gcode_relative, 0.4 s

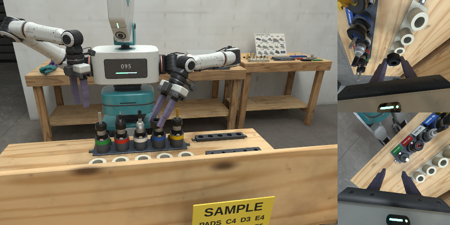R 333 -188 240, 0 0 -100, 75 66 0, 59. L 457 113 191, 28 -50 -82, 87 49 1, 48. Base. Camera 1347 31 611, -91 14 -39, 14 99 1

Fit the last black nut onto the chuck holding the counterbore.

T2 G91 G1 X-82.9 Y-39.1 Z28.9 A0.0 B-0.1 C-11.3 S38.1
